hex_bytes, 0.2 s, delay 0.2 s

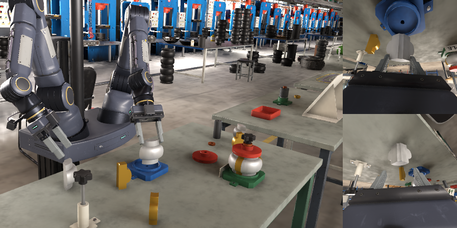R -305 427 983, 58 82 2, -3 0 100, 76. L -43 424 1093, 24 78 -58, 92 0 39, 58. Base. Camera 554, 2 29 96, 100 -6 0

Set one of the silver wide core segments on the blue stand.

84C8098E28008008005038747FB8578067EE80093E800800800
